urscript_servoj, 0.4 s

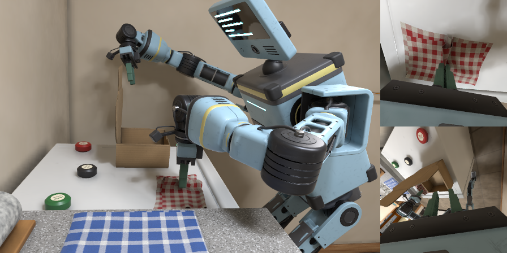R joints 137 33 -83 48 123 -108 38, 610 -256 1101, -15 50 -85, -23 -86 -46, 25. L joints 114 51 -80 120 88 -96 62, 449 220 881, 1 0 -100, -11 -99 0, 3. Torso joints 351. Base. Camera 576 923 1225, -18 -95 -25, -98 16 9
servoj([2.3992, 0.5754, -1.4571, 0.8316, 2.1537, -1.8875, 0.6596]) # right
rq_move(197) # right
servoj([1.9872, 0.8891, -1.3977, 2.0865, 1.5310, -1.6723, 1.0748]) # left
rq_move(249) # left
set_torso([0.351])
set_base([0.000, 0.000, 0.0000])

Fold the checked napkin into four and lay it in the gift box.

servoj([2.3991, 0.5740, -1.4573, 0.8286, 2.1534, -1.8882, 0.6580]) # right
servoj([2.1362, 0.8554, -1.3397, 2.0326, 1.6893, -1.7829, 1.0776]) # left
rq_move(245) # left
